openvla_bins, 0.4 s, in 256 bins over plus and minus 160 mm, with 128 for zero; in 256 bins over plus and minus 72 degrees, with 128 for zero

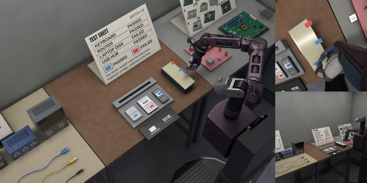R 266 -117 1939, -55 83 -7, 13 16 98, 0, tips 14 30 90, 16 44 92, 6 37 53, -8 36 47, -18 35 42. Base. Camera 2430, -2 -57 -82

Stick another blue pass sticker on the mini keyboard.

121 152 109 150 85 97 29 128 128 128 127 134 127 128 128 133 128 127 133 128 127 132 128 128 128
